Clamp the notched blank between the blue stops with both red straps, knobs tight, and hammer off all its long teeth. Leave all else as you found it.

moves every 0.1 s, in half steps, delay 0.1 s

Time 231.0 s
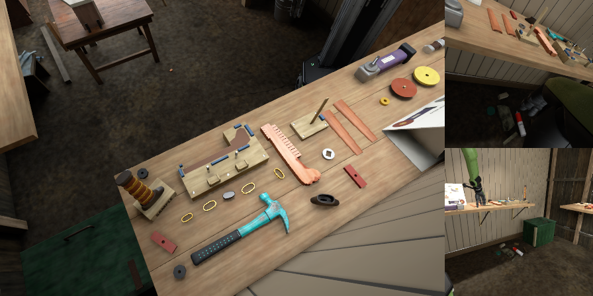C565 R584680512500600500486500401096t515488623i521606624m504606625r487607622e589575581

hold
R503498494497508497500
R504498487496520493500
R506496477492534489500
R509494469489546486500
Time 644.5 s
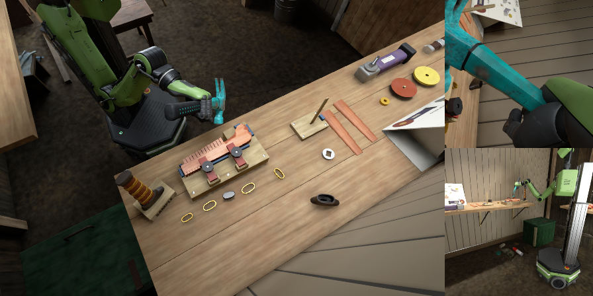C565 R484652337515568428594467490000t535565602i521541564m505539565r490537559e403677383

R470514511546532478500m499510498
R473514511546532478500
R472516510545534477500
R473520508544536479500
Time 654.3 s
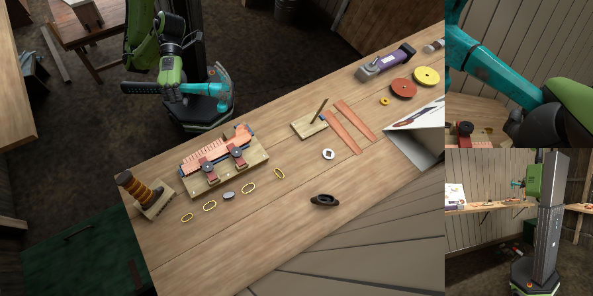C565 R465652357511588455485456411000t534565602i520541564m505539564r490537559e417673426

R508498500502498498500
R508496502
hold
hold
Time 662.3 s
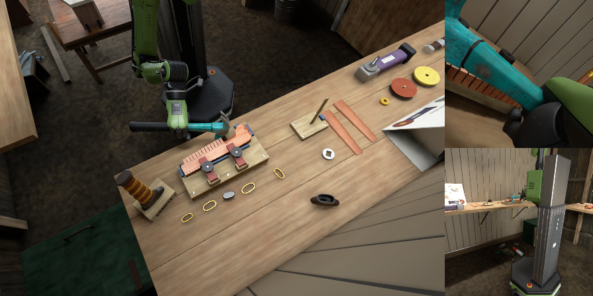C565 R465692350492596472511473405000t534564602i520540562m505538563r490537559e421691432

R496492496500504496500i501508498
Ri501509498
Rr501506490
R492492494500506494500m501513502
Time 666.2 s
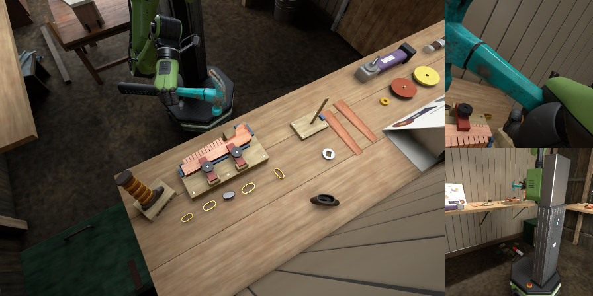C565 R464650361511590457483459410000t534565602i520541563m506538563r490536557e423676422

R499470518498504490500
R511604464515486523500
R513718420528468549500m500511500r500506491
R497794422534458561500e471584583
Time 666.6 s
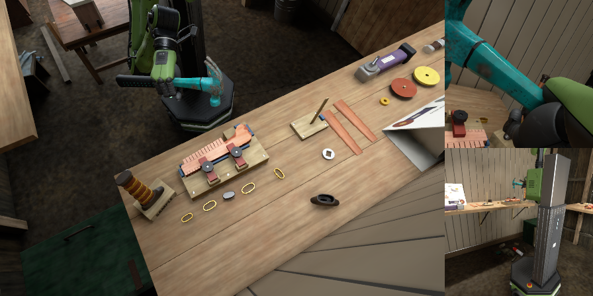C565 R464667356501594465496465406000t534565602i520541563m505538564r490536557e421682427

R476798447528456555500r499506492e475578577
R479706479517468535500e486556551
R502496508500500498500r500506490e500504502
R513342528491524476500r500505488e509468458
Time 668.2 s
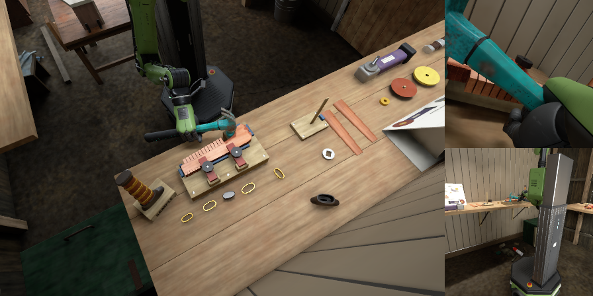C565 R475699351514595472508471405000t534565602i520541562m504538564r489537560e427693439

R530504509m501511499
hold
Ri501508497 B500500503
R510508486504504514500r501506491
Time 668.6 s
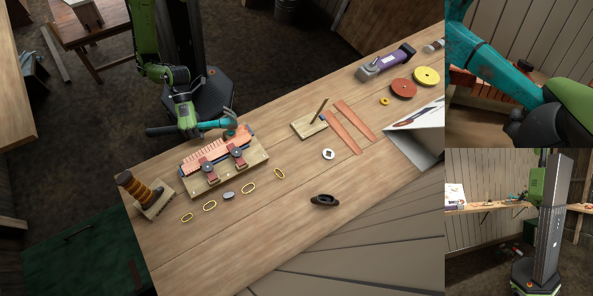C565 R477698353519594471506469405000t535565602i521540562m505538564r490537557e427695441

R508510488 B500500500
R508510488504502514500i501509498m501512500r501506492
Rm501512501
R506508488
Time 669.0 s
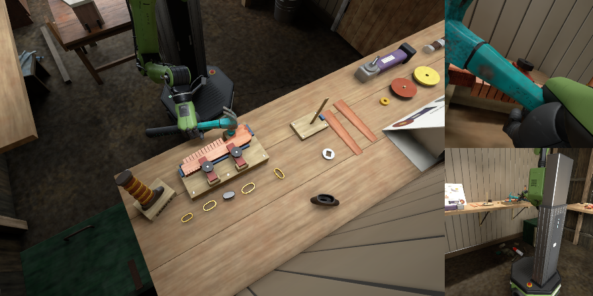C565 R477698353519594471505470405000t535565602i520540562m505538564r490537557e427695441

R506510486
R506508484r500506493
R506508484502500516500i501509498
hold
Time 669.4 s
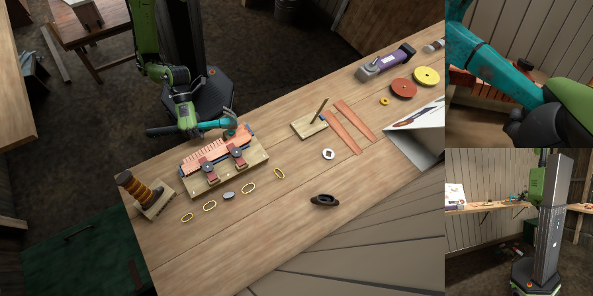C565 R477698353520594471506470405000t535565602i520541563m506538564r490537558e427695441

R508508488
hold
Ri502509499r500506493
hold
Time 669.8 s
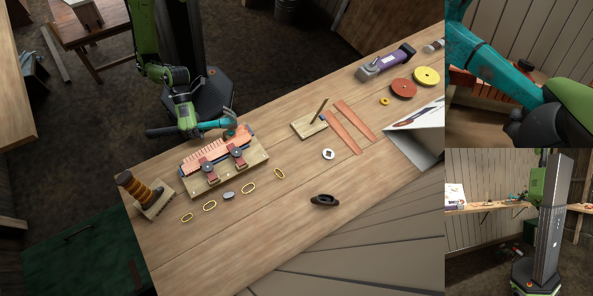C565 R477698353521594472507470405000t535565602i520541563m506538565r490537558e428695442

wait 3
Rr500506493
hold
R508508486504504516500
hold
hold
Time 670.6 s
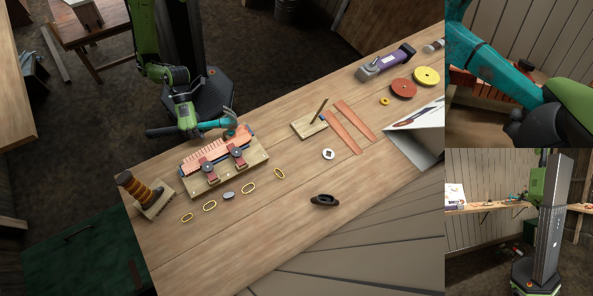C565 R477698353520594472507470405000t535565602i521541564m506539565r490538558e428695442

Ri501509498
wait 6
Rr500506494
hold
Ri501508497
Rm500511499
Rr500506493
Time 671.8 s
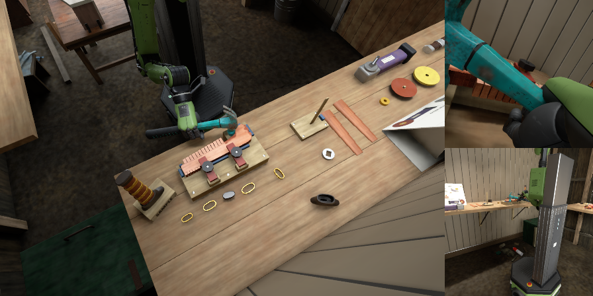C565 R477698353520594472507470405000t535565602i520541563m505539565r490538559e428695441

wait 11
Ri501509498
hold
Rm500510498
hold
hold
hold
hold
hold
hold
hold
hold
hold
hold
Rm501511499
hold
Ri502509498
Rr501506492
hold
hold
hold
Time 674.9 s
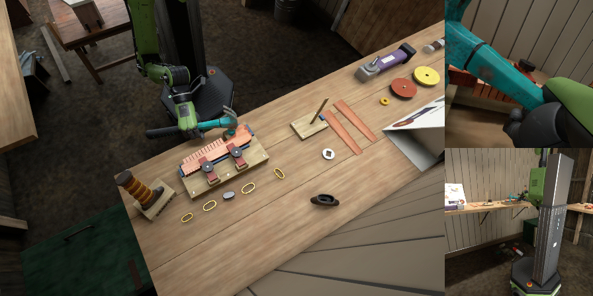C565 R477698353521594472507470405000t535565602i521541564m506539565r490538558e428695442

Rr500506493
hold
hold
hold
hold
hold
hold
hold
Ri501509498
hold
hold
hold
hold
Rm500511499
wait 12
Ri501509498r500506494
hold
hold
hold
hold
hold
R482496484500508518500
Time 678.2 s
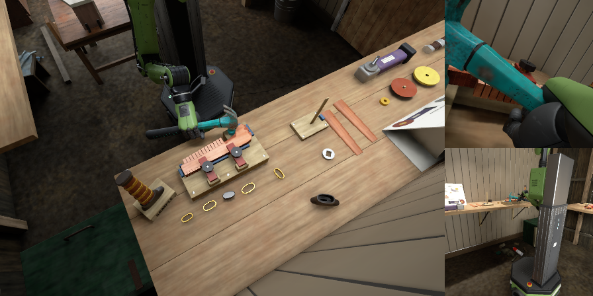C565 R478698353521594472507470405000t534565602i520541564m505539565r490538559e428695442

R460478483498512520500r500506493
R450450481496516522500e455466461
R446424481496518516500e471468451
R441410477498516508500
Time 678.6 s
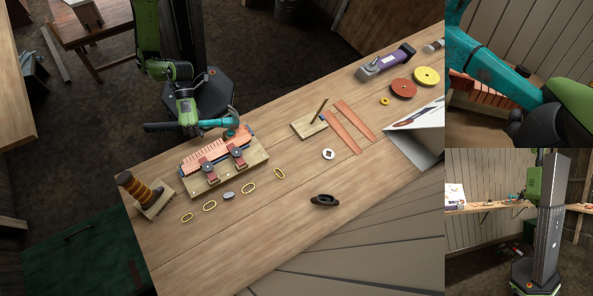C565 R475690353508594468506467406000t534565602i521542565m506539566r490538559e424691437

R445408477500514504500m499510497e499458452
R474436493500508502500i500507495
Rr499506492
Ri500506494
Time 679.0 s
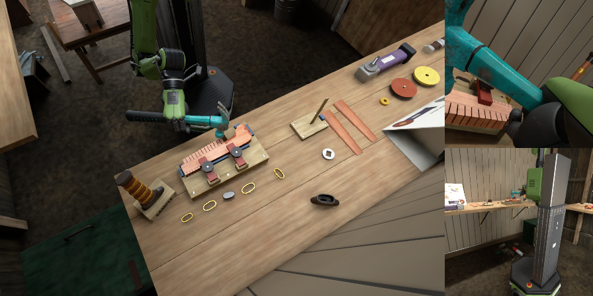C565 R467678350503594467501467406000t534565602i521542566m505540566r491538559e423685430

R500496502i501507495
R506498502
R526494517502492496500i500507494m500509496r499506492
R547492533502486496500e534512509
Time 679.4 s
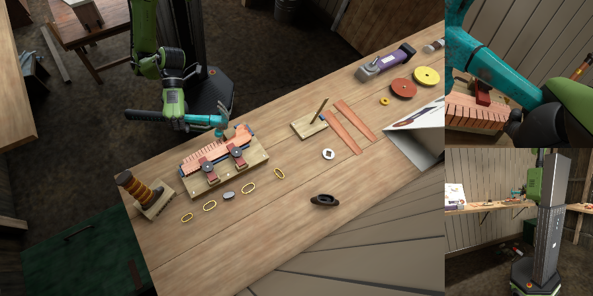C565 R468678351503595468502468405000t534565602i521542566m505539565r490538559e423685431

R567488551502480496500e554524511
R585486566504472496500i501506494
R596472576504466496500
R600470588502464496500i501506494e591518530
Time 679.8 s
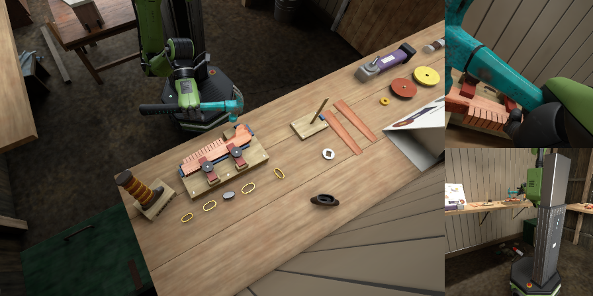C565 R483675363508595471519470407000t534565602i521542565m505539565r490538559e435689435

R594466590500464496500
R582470586500466496500i500506493
R563468565500474494500r498506492
R545476551502482494500
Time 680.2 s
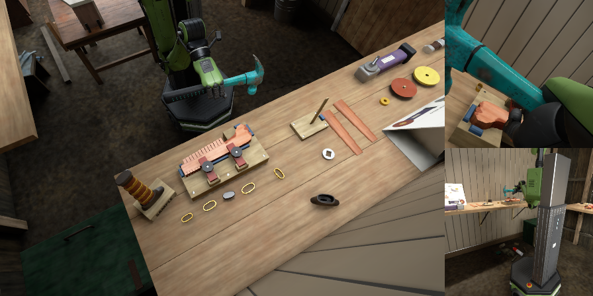C565 R498670377514595472539469413000t534565602i521541564m505539564r490538558e448691439

R525484531502490496500
R502502502506502496500
R433556435518536500500
R363610367532570505500r500506493
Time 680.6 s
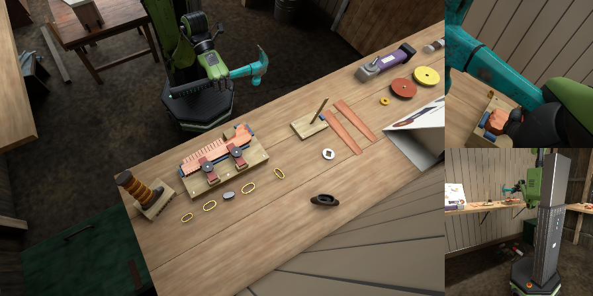C565 R496672377513596475535472410000t534565602i520541564m505539564r489537558e448691439

R303626336534592503500m500510498
R267600339522602496500
R324552394508574496500e403460464
R502486506496500496500i501509495
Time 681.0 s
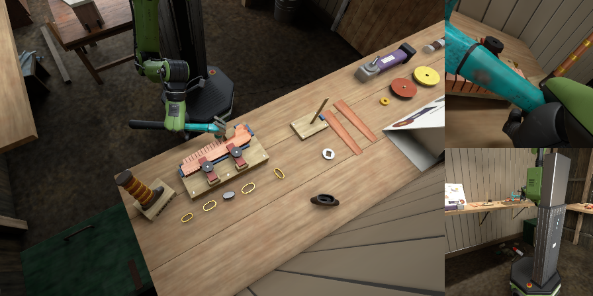C565 R457693349500599489478489403000t535563603i519537562m504536563r489537557e423683430

R646442585494442496500i502509496
R639406574494448498500e590506504
R553394535i501508496m500511499e559478469
R498426510
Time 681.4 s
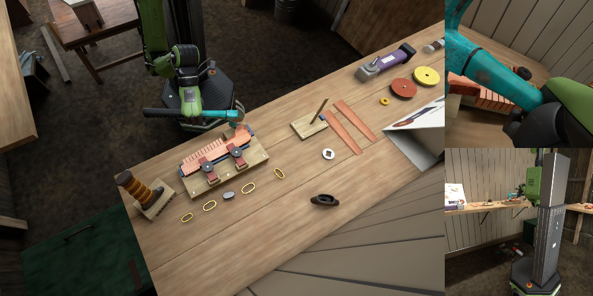C565 R480679361502599486508486401000t535564602i520540563m505538565r490537558e437685430

R492464500i501508496e510484486
Re506502496
Rr499506494e510512492
hold
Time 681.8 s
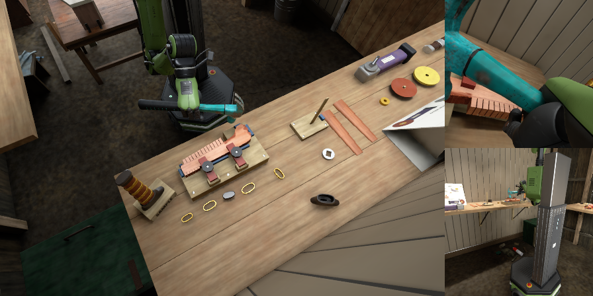C565 R478676361503599486506486401000t535565602i521541565m506539566r490538558e437682429

Re504500500
R508494506498496496500
R534500519496484498500i500507494
R559498531492472498500
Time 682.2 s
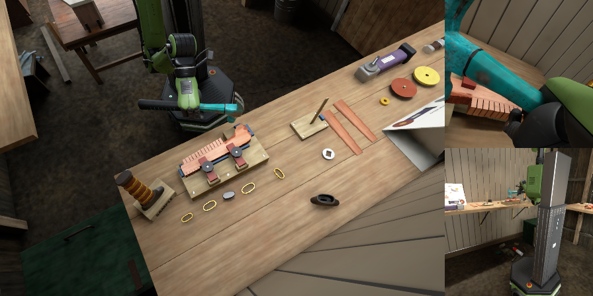C565 R478676361502599485508485401000t535565602i521541565m505539566r490538559e436681431

R571496539490466498500
R567494541490468498500
R545494529494480496500
R506506500498498494500m500509497
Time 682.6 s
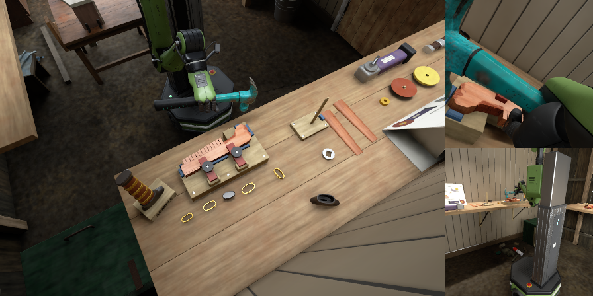C565 R491676368505598479530479407000t535565602i520541565m505539566r490538559e443685437

R414548426498534494500
R335584367498560492500i500507494
R360568391500548492500e398480480
R441524455498520494500m500509496r500506493e462496487
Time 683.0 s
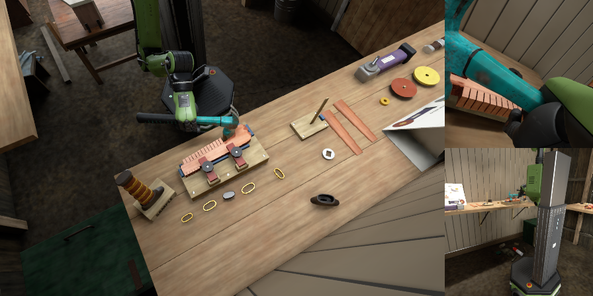C565 R468689349500597478503478403000t535564602i520539562m505538564r490538559e425682434

R488496494i501508496m500510498
hold
R482496492r500506493e496506490
R498486506502502496500e506508490
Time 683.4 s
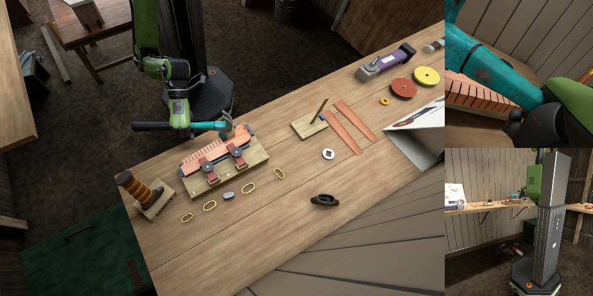C565 R469689349501597476504476403000t535564603i520539562m505538564r490537558e425684433

R516470520502498496500m500511499e518504492
R523450526502498494500i501508497e524494490
R523434532504500492500i501508497e530488485
R515418536504506490500e532480477
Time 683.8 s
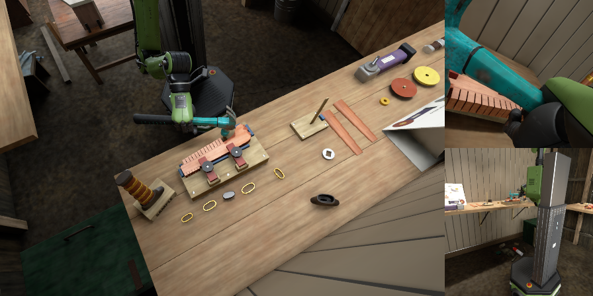C565 R472681354502597477505477403000t535565602i521541564m506539565r491538558e429684432

R509414536504510488500
R505426530504510488500
R504446524504506490500
R504470516504504492500i500507495e514490490
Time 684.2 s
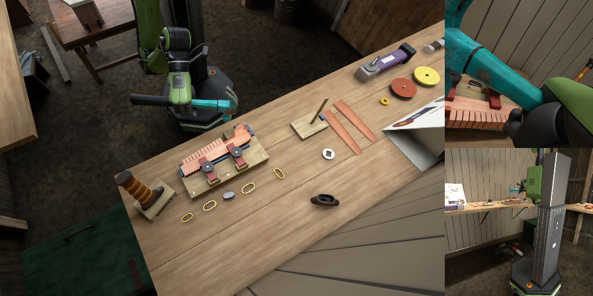C565 R473667360506598480498480402000t535565602i521541565m506539565r491538559e433678427

hold
R504498502r499506492
Re504498498
Re506506496
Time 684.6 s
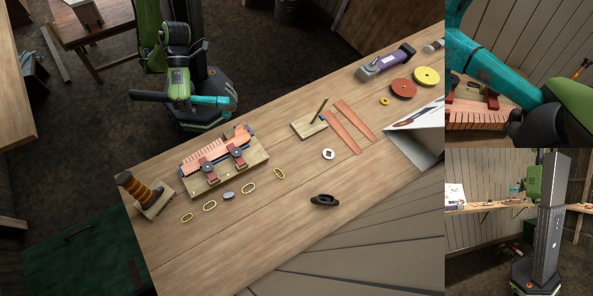C565 R473665360506598480496481402000t535565602i521541565m506539565r490538559e433677427

R506498506500498496500
R506494502i500507494
Rm499510497r498506492 B500500501
B500500510
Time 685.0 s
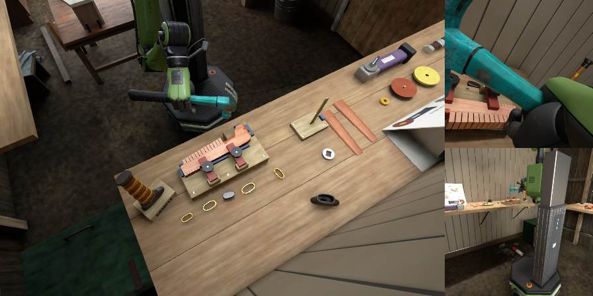C565 R473665360506598480497480402000t535565602i520541564m506539565r490538559e432676428

B500500527
R510494502 B500500547
B500500559
R510494505m500509497 B500500564
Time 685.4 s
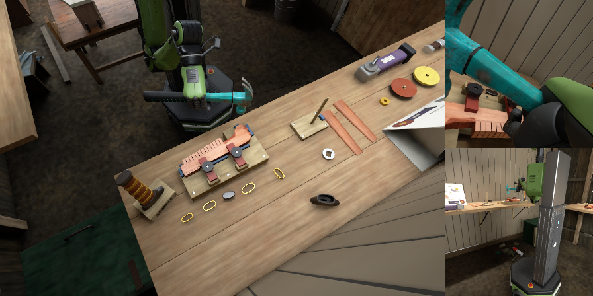C565 R492666363508598481508481402000t535565602i520541564m505539565r490538559e444676427

B500500560
Rr500505492 B500500549
B500500532
hold
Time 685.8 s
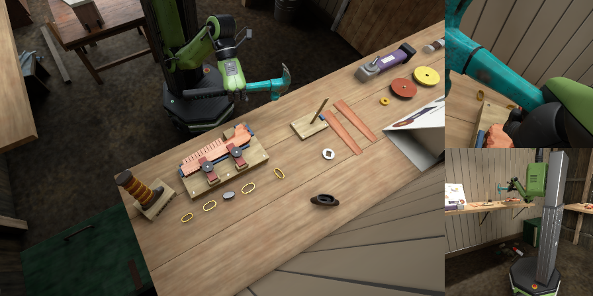C565 R516666371511598483522481404000t535565602i520541564m505539565r490538558e459676426

R501496504i501507494
hold
hold
hold
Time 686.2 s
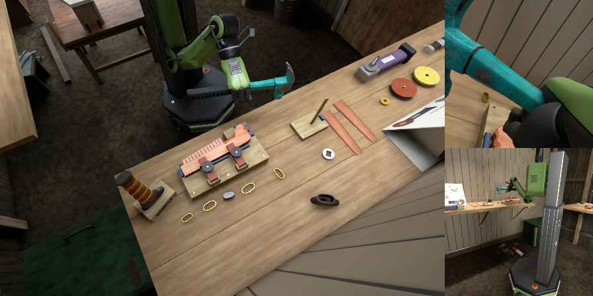C565 R516666371511598483522481405000t535565602i521541564m505539565r490538558e459676426

hold
hold
R500494500501498498500
R502492492500492506500e510492495
